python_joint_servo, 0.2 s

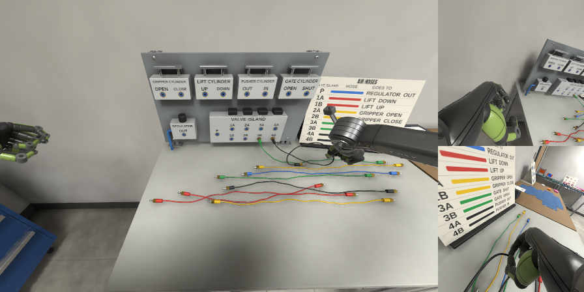R joints 114 63 -124 102 -123 84 -46, 522 -442 930, 33 2 -94, 9 -100 1, 0, tips 17 39 107, 19 51 108, 7 45 63, -11 43 56, -22 42 51. L joints -22 74 53 98 -65 72 -153, 406 431 1088, 14 -78 -62, -98 -17 -1, 15, tips 17 -25 107, 17 -68 108, 6 -44 74, -10 -40 66, -21 -39 60. Torso joints 365. Base. Camera 106 -1 1343, 76 -1 -65, -2 -100 0
right.servo_j([1.996, 1.091, -2.172, 1.787, -2.148, 1.460, -0.796])
right.gripper.move(0.000)
right.move_thumb(0.017, 0.039, 0.107)
right.move_index(0.019, 0.051, 0.108)
right.move_middle(0.007, 0.045, 0.063)
right.move_ring(-0.011, 0.043, 0.056)
right.move_little(-0.022, 0.042, 0.051)
left.servo_j([-0.390, 1.285, 0.927, 1.715, -1.134, 1.258, -2.663])
left.gripper.move(0.015)
left.move_thumb(0.017, -0.025, 0.107)
left.move_index(0.017, -0.068, 0.108)
left.move_middle(0.006, -0.044, 0.074)
left.move_ring(-0.010, -0.040, 0.066)
left.move_little(-0.021, -0.039, 0.060)
torso.move(0.365)
base.move(0.000, 0.000, 0.000)

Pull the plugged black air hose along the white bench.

right.servo_j([1.927, 1.085, -2.184, 1.687, -2.182, 1.360, -0.818])
right.move_thumb(0.021, 0.062, 0.089)
right.move_index(0.024, 0.029, 0.090)
left.gripper.move(0.016)
left.move_middle(0.006, -0.044, 0.075)
